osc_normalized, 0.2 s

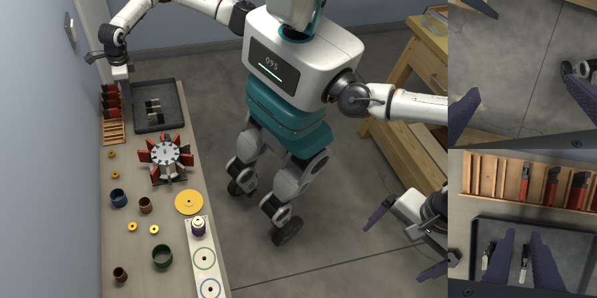R 461 -374 966, 0 0 -100, -42 -91 0, 24. L 275 549 1127, 0 0 -100, 0 -100 0, 128. Base. Camera 739 494 1812, -39 -45 -80, -79 62 4

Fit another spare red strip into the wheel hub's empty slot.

[0.246, -0.079, -0.031, 0.000, 0.000, 0.000, 0.63, 0.000, 0.000, 0.000, 0.000, 0.000, 0.000, -1.00, 0.000, 0.000, 0.000]
